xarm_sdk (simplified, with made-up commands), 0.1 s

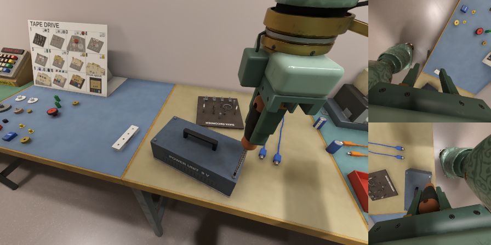R 379 -113 1081, -1 0 -100, -99 12 1, 33. L 439 361 1124, 0 0 -100, 100 0 0, 50. Base. Head 0 43. Camera 204 0 1256, 73 0 -68, 0 -100 0
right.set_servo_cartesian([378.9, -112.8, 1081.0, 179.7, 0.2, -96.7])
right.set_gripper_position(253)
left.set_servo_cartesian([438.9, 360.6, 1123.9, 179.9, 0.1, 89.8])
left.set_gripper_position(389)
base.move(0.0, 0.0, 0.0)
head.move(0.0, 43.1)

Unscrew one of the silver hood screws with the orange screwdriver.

right.set_servo_cartesian([378.6, -112.8, 1080.5, 179.7, 0.2, -96.5])
right.set_gripper_position(2)
left.set_servo_cartesian([438.7, 360.6, 1124.0, 179.9, 0.1, 89.8])
